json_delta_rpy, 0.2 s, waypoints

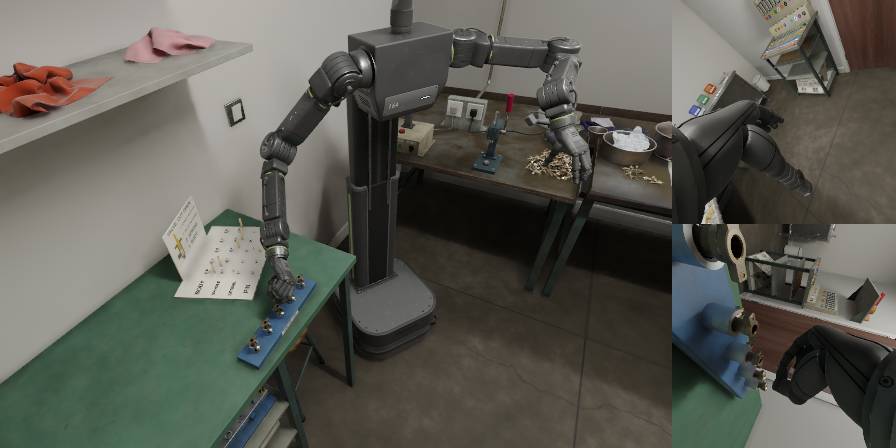R 381 -594 94, 41 -73 -55, 87 49 0, 0, tips 15 32 90, 16 45 92, 5 37 55, -8 35 50, -18 34 45. L 523 221 316, 0 0 -100, -100 0 0, 81, tips 13 10 103, 18 -89 104, 3 -90 105, -11 -90 102, -24 -88 86. Base. Camera 1047 -675 880, -71 30 -64, 44 90 -6

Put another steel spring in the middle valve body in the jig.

{"right": {"position": {"x": -1.2, "y": 1.8, "z": -4.2}, "rotation": {"roll": -9.4, "pitch": -5.3, "yaw": 0.4}, "thumb": {"thumb_x": 0.8, "thumb_y": 2.1, "thumb_z": -1.3}, "index": {"index_x": 0.5, "index_y": -3.3, "index_z": -1.8}, "middle": {"middle_x": 0.0, "middle_y": 0.0, "middle_z": -0.1}, "ring": {"ring_x": 0.0, "ring_y": 0.1, "ring_z": 0.0}, "little": {"little_x": 0.2, "little_y": 0.0, "little_z": -0.1}}, "left": {"position": {"x": 0.1, "y": -0.2, "z": 0.0}}, "base": {"forward": -0.1, "left": 0.1, "turn_left": 0.0}}
